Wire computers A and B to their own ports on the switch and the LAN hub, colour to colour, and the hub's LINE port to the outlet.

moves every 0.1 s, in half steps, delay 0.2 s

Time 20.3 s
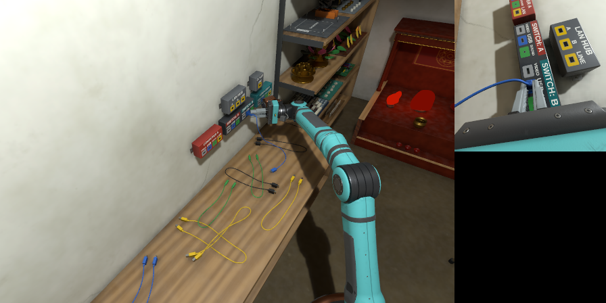C544 R517697521400500497500400500024

R506498498
R516496498
R535498496502502496500
R553500490503506490500
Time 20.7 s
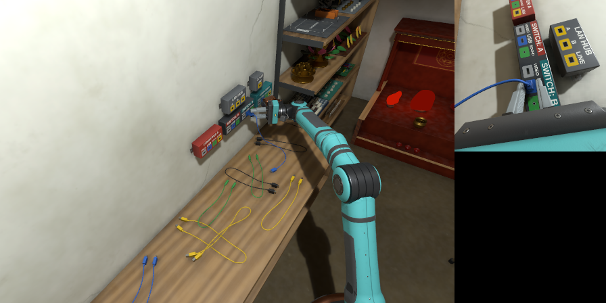C544 R517697521400500497500400500024

R569506480506510480500
R574514472509510471500
R570520466514510463500
R562526463516508457500
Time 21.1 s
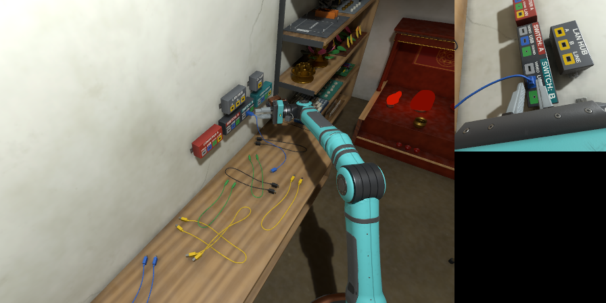C544 R526698520400506501494400498024

R552526461518506453500
R543528459518504453500
R536528459517502453500
R533532458518500453500
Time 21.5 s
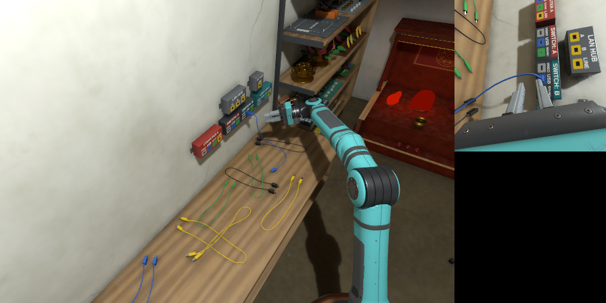C544 R535703514404528506472405490024

R527532458518498453500
R525534458520498454500
R521534459520496454500
R520534458521494454500
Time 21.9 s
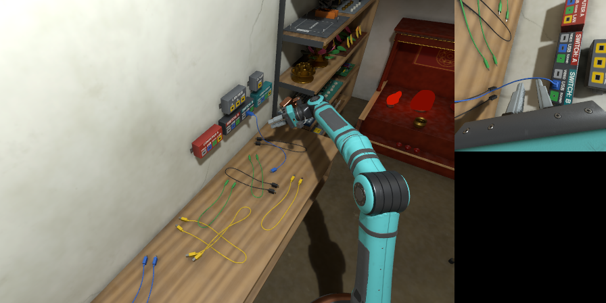C544 R540707509413548510451414483024

R518534458519492456500
R517536457518490455500
R517538459518488456500
R513540458519488456500
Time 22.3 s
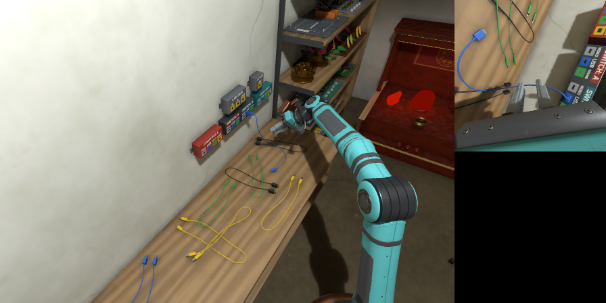C544 R544714502428568515431434471024

R512540462519486458500
R511538463517486459500
R509534469513486464500
R506528474511488470500
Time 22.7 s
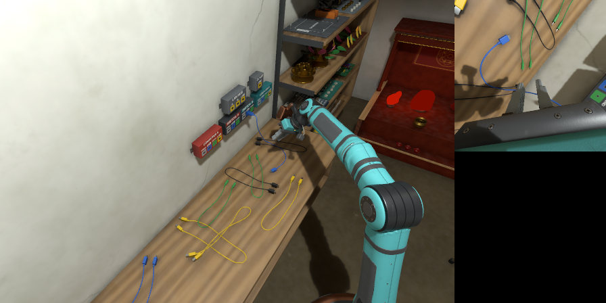C544 R546721496445582518420455460024

R506520480509492480500
R504510489
hold
hold
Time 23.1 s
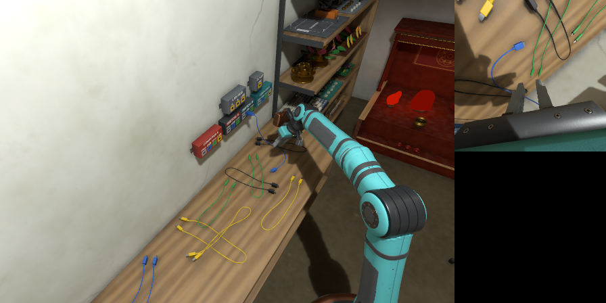C544 R547726492458588520417471453024

hold
hold
R500498496500488500508
R499500495503476499500
R500504493503464499500
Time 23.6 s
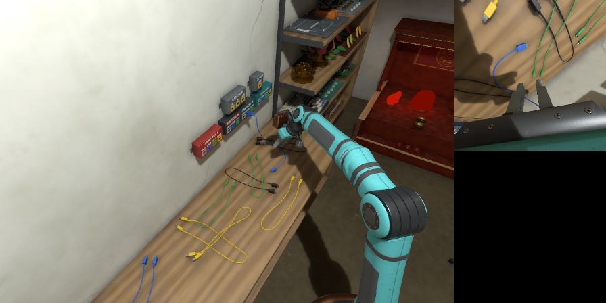C544 R547727492458589520417472452024

R498506492503456502500
R499506492505452503500
R499508492506450505500
R498508490506448505500
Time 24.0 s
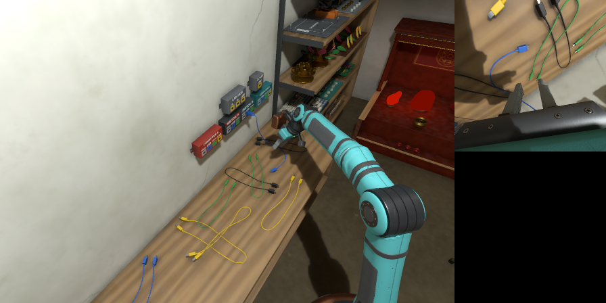C544 R547728491455588513428473437032

R499508490505448509500
R500510490506450511500
R499512491506450513500
R500512491507450512500
